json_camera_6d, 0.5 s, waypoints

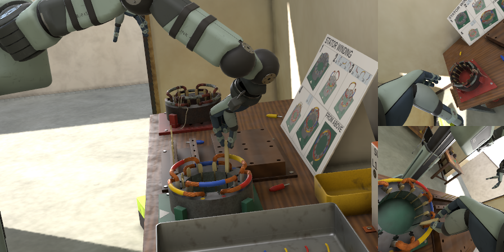R 80 35 1267, 9 94 34, -71 -18 68, 2, tips 12 28 105, 13 47 106, 5 37 61, -8 34 54. L -178 -274 1795, 11 94 31, -92 21 -32, 81, tips 13 10 103, 18 -89 104, 3 -89 105, -11 -90 102. Base. Camera 574, -10 -95 -31
{"right": {"position": [0.080, 0.035, 1.267], "rotation": [-0.702, 0.300, -0.646, -0.707, -0.182, 0.683], "gripper": 0.002, "thumb": [0.012, 0.028, 0.105], "index": [0.013, 0.047, 0.106], "middle": [0.005, 0.037, 0.061], "ring": [-0.008, 0.034, 0.054]}, "left": {"position": [-0.178, -0.274, 1.795], "rotation": [0.369, 0.254, -0.894, -0.923, 0.213, -0.320], "gripper": 0.081, "thumb": [0.013, 0.010, 0.103], "index": [0.018, -0.089, 0.104], "middle": [0.003, -0.089, 0.105], "ring": [-0.011, -0.090, 0.102]}, "base": [0.000, 0.000, 0.000]}

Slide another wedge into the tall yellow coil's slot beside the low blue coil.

{"right": {"position": [0.079, 0.041, 1.270], "rotation": [-0.703, 0.291, -0.649, -0.704, -0.160, 0.692], "gripper": 0.000, "thumb": [0.013, 0.029, 0.105], "index": [0.013, 0.045, 0.105], "middle": [0.005, 0.037, 0.061], "ring": [-0.008, 0.034, 0.054]}, "left": {"position": [-0.179, -0.274, 1.795], "rotation": [0.369, 0.255, -0.894, -0.923, 0.213, -0.320], "gripper": 0.081, "thumb": [0.013, 0.010, 0.103], "index": [0.018, -0.089, 0.104], "middle": [0.003, -0.089, 0.105], "ring": [-0.011, -0.090, 0.102]}, "base": [0.000, 0.000, 0.000]}
